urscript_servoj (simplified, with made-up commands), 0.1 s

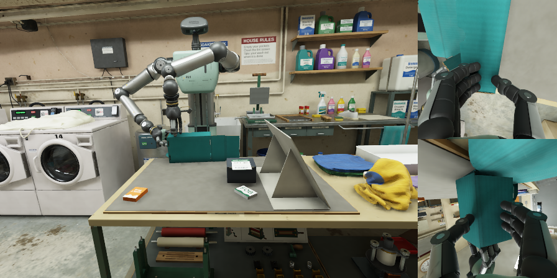R joints 6 64 -62 113 8 8 -49, 428 -136 922, 56 76 -34, -79 61 5, 48, tips 0 -34 145, 23 32 146, 0 32 147, -23 35 147. L joints 97 -10 -117 66 -68 26 -10, 507 -90 998, -16 -1 -99, 99 4 -16, 18, tips 0 16 142, 23 -21 146, 0 -19 146, -23 -20 146. Torso joints 859. Base. Camera 1567 146 1222, -97 -6 -24, -5 100 -4
right: servoj([0.1045, 1.1238, -1.0821, 1.9664, 0.1456, 0.1463, -0.8496])
right: rq_move(159)
right: set_thumb([0.000, -0.034, 0.145])
right: set_index([0.023, 0.032, 0.146])
right: set_middle([0.000, 0.032, 0.147])
right: set_ring([-0.023, 0.035, 0.147])
left: servoj([1.6881, -0.1793, -2.0384, 1.1492, -1.1892, 0.4592, -0.1734])
left: rq_move(219)
left: set_thumb([0.000, 0.016, 0.142])
left: set_index([0.023, -0.021, 0.146])
left: set_middle([0.000, -0.019, 0.146])
left: set_ring([-0.023, -0.020, 0.146])
set_torso([0.859])
set_base([0.000, 0.000, 0.0000])

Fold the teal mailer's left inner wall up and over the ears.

right: servoj([-0.0200, 1.0163, -1.0754, 2.0480, 0.3992, -0.1261, -0.9493])
right: rq_move(162)
right: set_thumb([0.000, -0.032, 0.145])
right: set_index([0.023, 0.031, 0.146])
right: set_middle([0.000, 0.031, 0.146])
right: set_ring([-0.023, 0.032, 0.146])
left: servoj([1.6785, -0.1854, -2.0460, 1.1402, -1.1855, 0.4618, -0.1793])
left: rq_move(202)
left: set_thumb([0.000, 0.022, 0.145])
left: set_middle([0.000, -0.020, 0.146])
left: set_ring([-0.023, -0.022, 0.147])
set_base([0.000, 0.000, -0.0003])
